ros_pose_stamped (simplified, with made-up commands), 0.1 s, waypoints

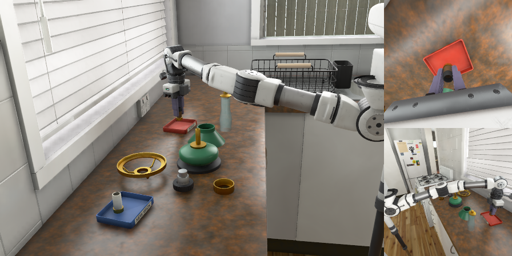R 859 -308 67, -1 -1 -100, -45 -89 1, 21. Base. Camera 573 1006 513, 16 -92 -36, -99 -16 -4
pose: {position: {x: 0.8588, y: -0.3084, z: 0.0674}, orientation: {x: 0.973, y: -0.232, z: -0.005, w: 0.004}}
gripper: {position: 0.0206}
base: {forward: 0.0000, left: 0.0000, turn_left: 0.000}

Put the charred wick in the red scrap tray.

pose: {position: {x: 0.8588, y: -0.3084, z: 0.0604}, orientation: {x: 0.974, y: -0.226, z: -0.001, w: 0.005}}
gripper: {position: 0.0083}
base: {forward: -0.0001, left: 0.0004, turn_left: 0.000}
